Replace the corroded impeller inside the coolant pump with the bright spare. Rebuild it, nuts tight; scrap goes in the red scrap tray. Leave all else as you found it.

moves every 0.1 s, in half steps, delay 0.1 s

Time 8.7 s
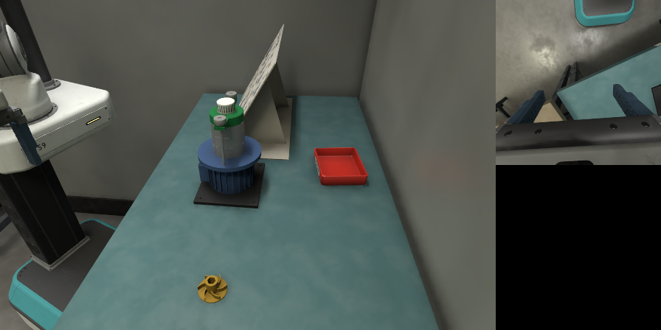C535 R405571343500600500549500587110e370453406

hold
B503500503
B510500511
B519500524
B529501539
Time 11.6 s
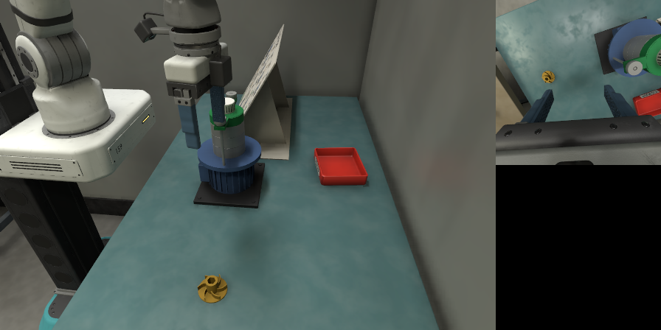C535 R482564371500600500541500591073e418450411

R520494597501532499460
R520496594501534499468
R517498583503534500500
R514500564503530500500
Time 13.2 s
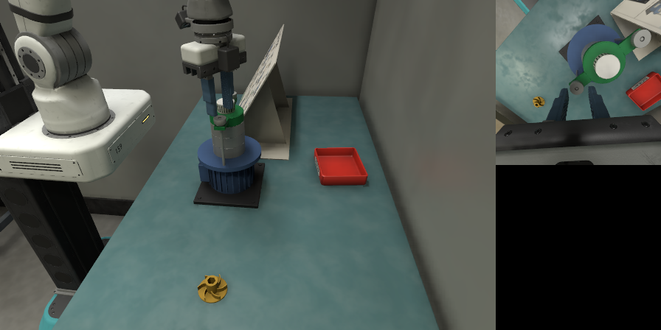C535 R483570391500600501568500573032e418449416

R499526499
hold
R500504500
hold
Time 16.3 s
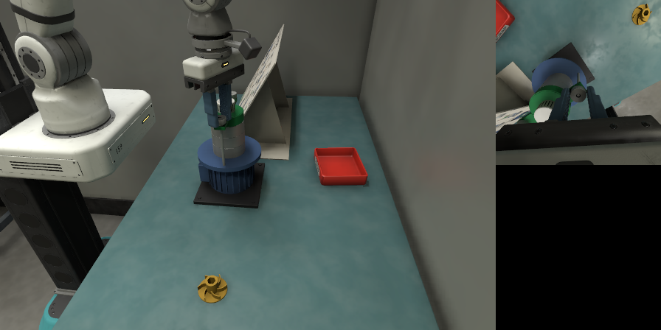C535 R483573391500600500443500418031e421450416

hold
hold
R500498500500548500500
R500498500500594500500
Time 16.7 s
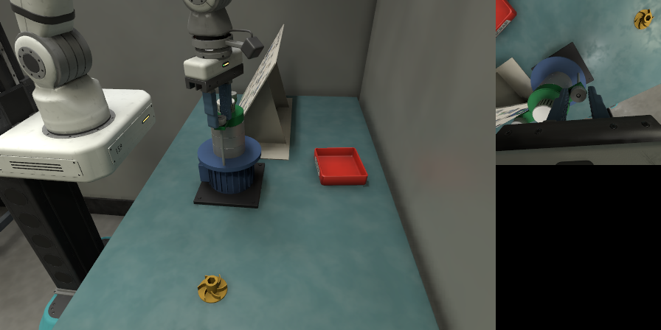C535 R483573391500600500442500418031e421450416

R500500500500616500500
R500500500500616500500
R500500500500618500500
R500500500500618500500
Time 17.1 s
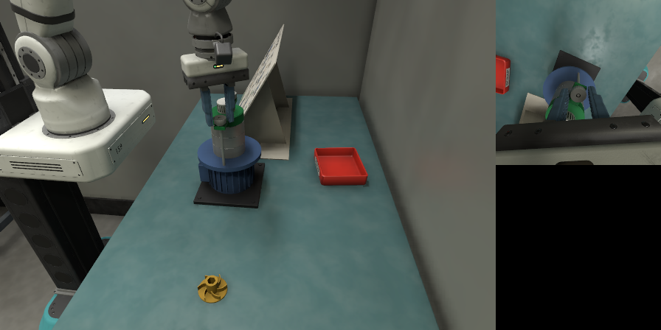C535 R483573391500600500401500485031e421450416

R500500500500618500500
R500500500500618500500
R500500500500618500500
R500500500500616500500
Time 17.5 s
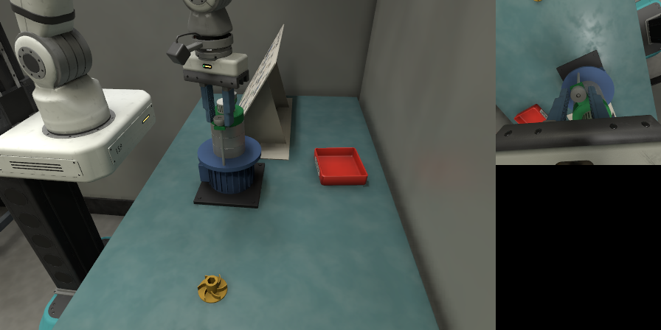C535 R483573391500600500423500564031e421450416

R500500500500616500500
R500498500500618500500
R500498500500618500500
R500500500501618499500
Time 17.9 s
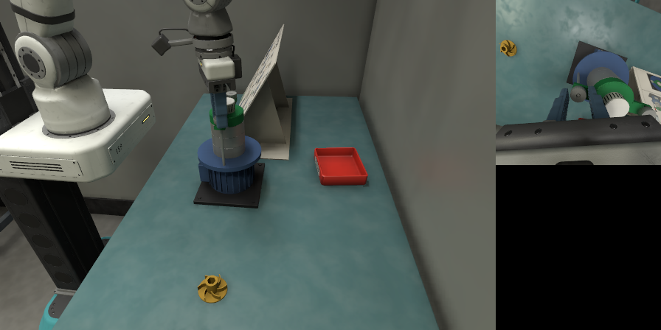C535 R483573391500600500495500600031e421450416

R500500500501618499500
R499500499500618500500
R500500500500616500500
R500500500500616500500
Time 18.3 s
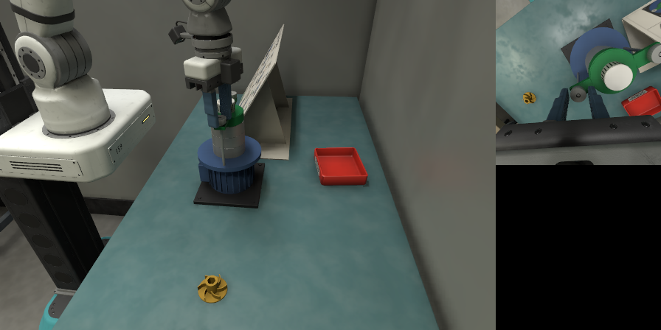C535 R483573391500600500570500571031e420450416

R500500500500618500500
R500498500500618500500
R500500500501618499500
R500500500501618499500
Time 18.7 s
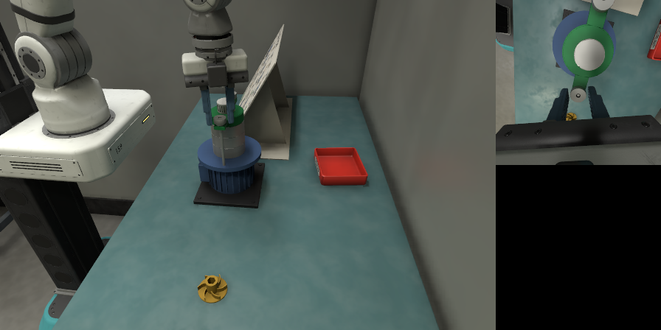C535 R483573391500600500600500496031e421450416

R499500499500618500500
R500500500500618500500
R500500500500618500500
R500500500500610500500
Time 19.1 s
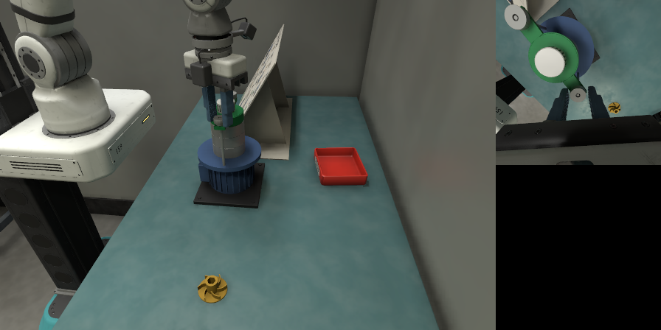C535 R483573391500600500564500423031e421450416

R500498500500570500500
R500498500500528500500
hold
R500500500500500500469
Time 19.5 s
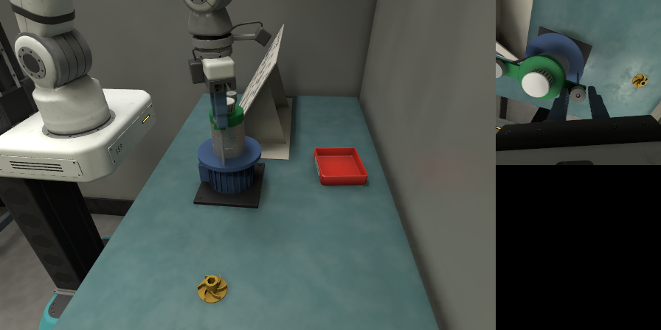C535 R483573391500600500527500404031e421450416

hold
hold
hold
hold
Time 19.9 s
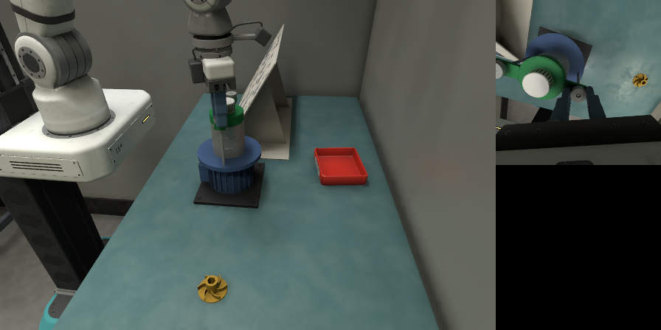C535 R483573391500600500527500404024e421450416

hold
R500500500500454500500
R500500500500408500500
R499500499500384500500
R499500499500382500500
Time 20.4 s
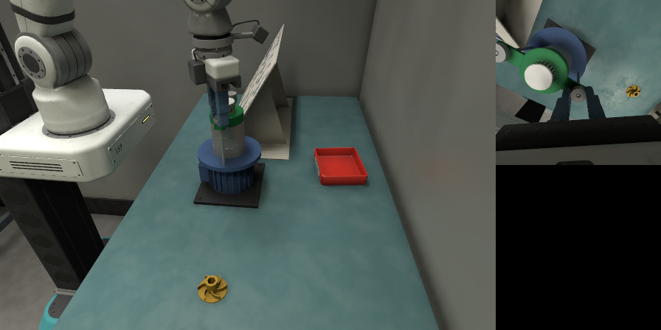C535 R483573391500600500563500422024e421450416

R500500497500382500500
R500500497500382500500
R501500499500382500500
R501500499500382500500
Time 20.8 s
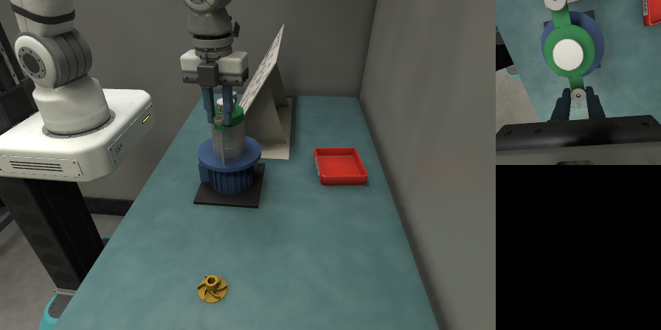C535 R483573391500600500600500495024e421450416

R501500499500382500500
R501500499500382500500
R501500499500384500500
R501500499500384500500
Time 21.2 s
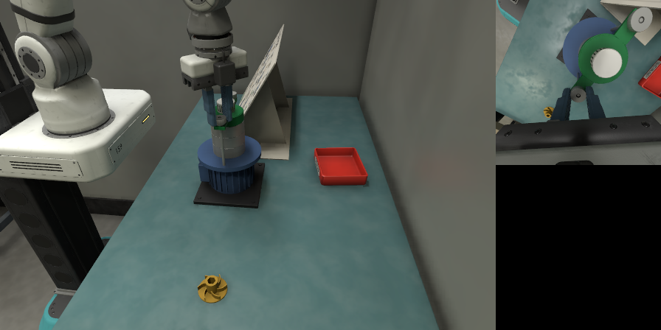C535 R483573391500600500571500570024e421450416

R501500499500382500500
R501500499500382500500
R501500499500382500500
R501500499500382500500
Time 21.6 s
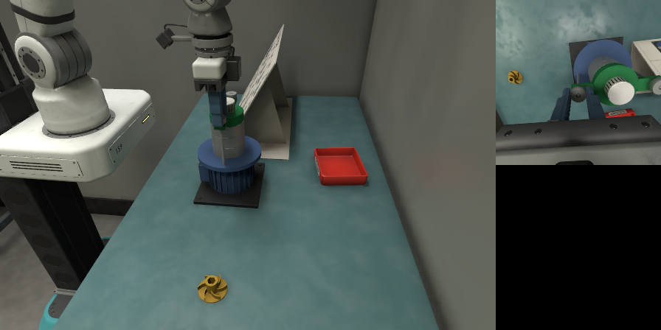C535 R483573391500600500496500600024e420450416

R501500499500382500500
R501500499500382500500
R501500499500382500500
R500500500500382500500
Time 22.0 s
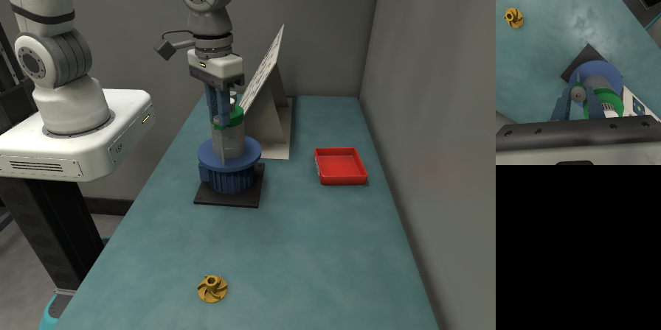C535 R483573391500600500423500564024e421450416

R500500500499382499500
R500500500499384499500
R500500500500384500500
R500500500500382500500
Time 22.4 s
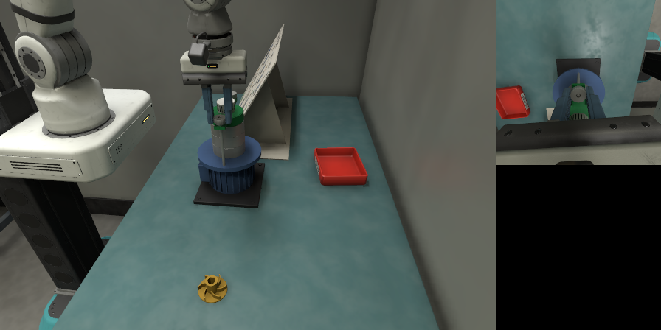C535 R483573391500600500401500487024e420450416

R500500500500382500500
R500500500500390500510
R500500500500428500508
hold
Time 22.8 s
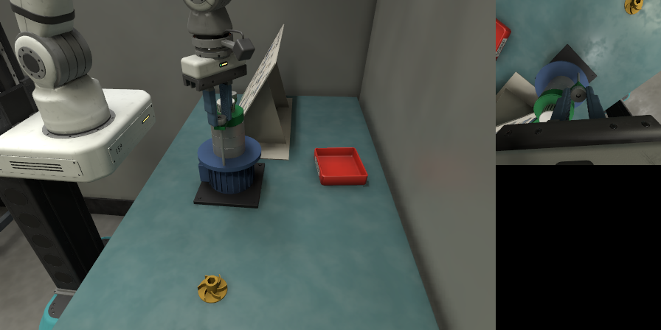C535 R483573391500600500439500420024e420450416

hold
R500500500500500500500
hold
hold
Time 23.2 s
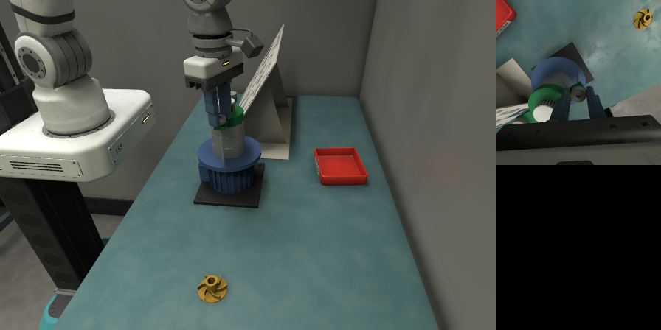C535 R483573391500600500444500417032e420450416

hold
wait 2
R500500500500546500500
R500500500500592500500
R500500500500616500500
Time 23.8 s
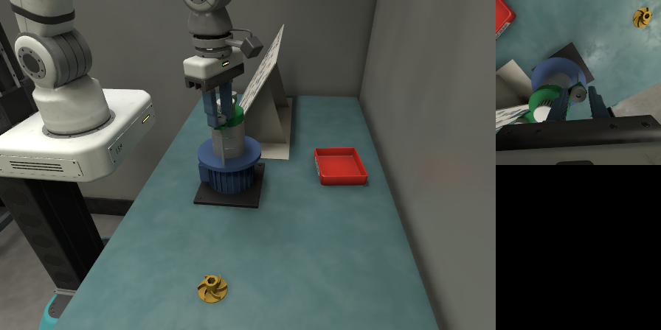C535 R483573391500600500428500430032e421450416

R499500499500618500500
R499500499500618500500
R500498500500618500500
R500498500500618500500
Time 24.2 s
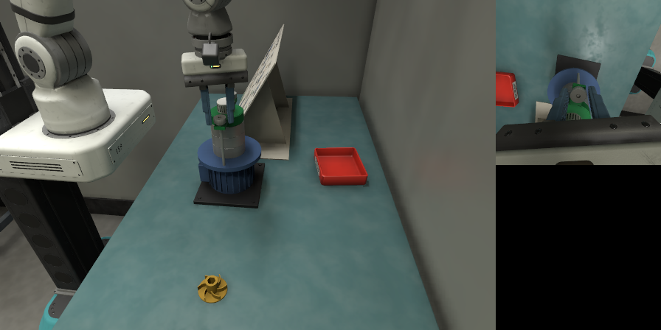C535 R483573391500600500400500506032e420450416

R500500500500616500500
R500500500500616500500
R500500500500618500500
R500500500500618500500
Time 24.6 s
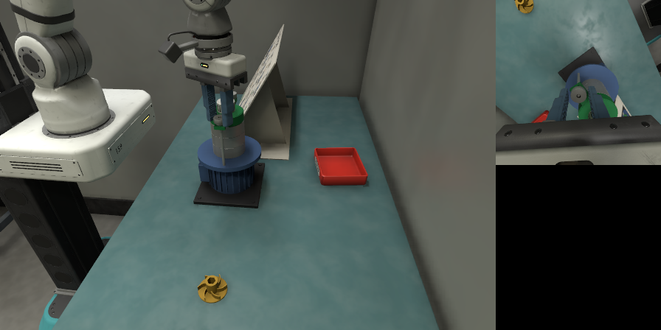C535 R483573391500600500437500578032e420450416

R500500500500618500500
R500500500500618500500
R500500500501618499500
R500500500501616499500
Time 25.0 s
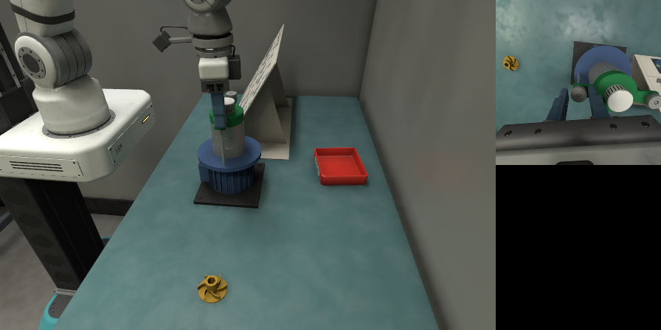C535 R483573391500600500516500599032e420450416

R500498500500616500500
R500498500500618500500
R500500500500618500500
R500500500501618499500
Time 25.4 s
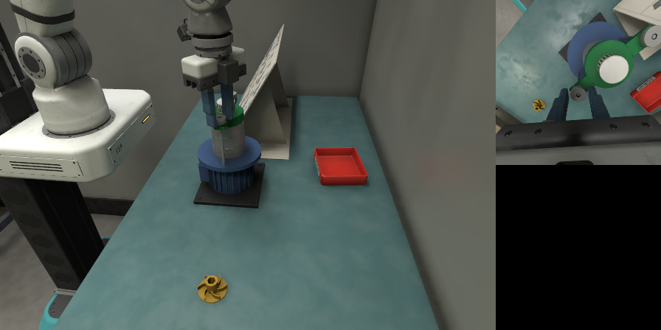C535 R483573391500600500584500555032e420450416

R500500500501618499500
R500500500500618500500
R500500500501618501500
R500500500500616500500
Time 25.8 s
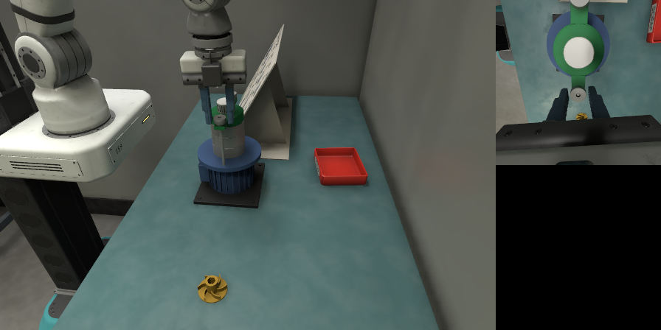C535 R483573391500600500597500475032e421450416

R500500500500616500500
R499498501500618500500
R500500500501610499500
R500500500500572500500
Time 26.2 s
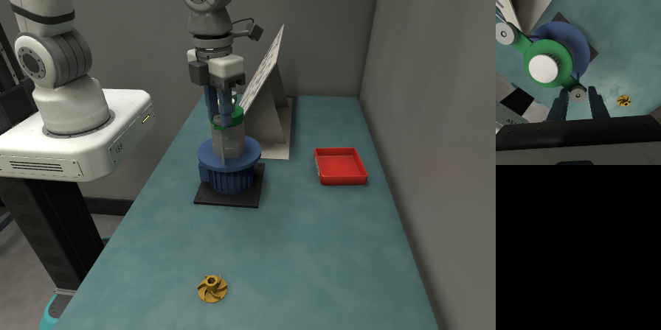C535 R483573391500600500547500412032e420450416

hold
R500500500500504500500
R500500500500500500469
hold
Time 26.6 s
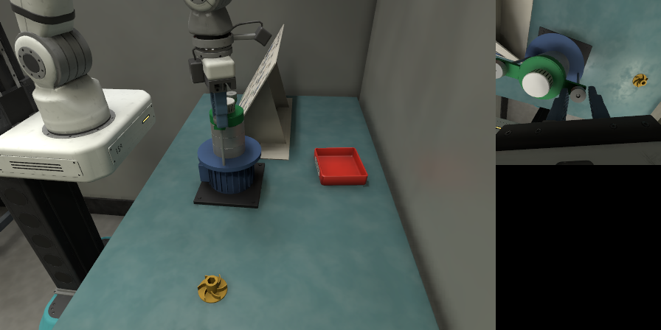C535 R483573391500600500527500404032e421450416

hold
hold
hold
hold
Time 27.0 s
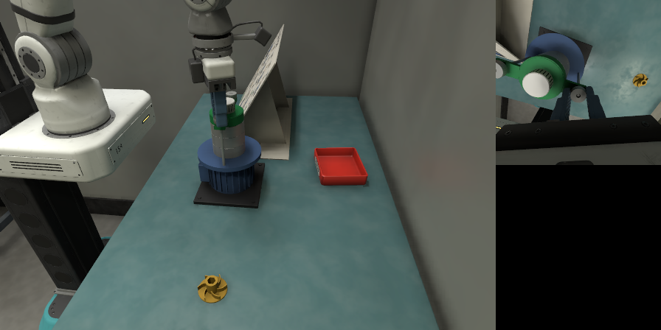C535 R483573391500600500527500404024e421450416

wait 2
R500500497500454500500
R500500497500408500500
R500500497500384500500
R500500497500382500500
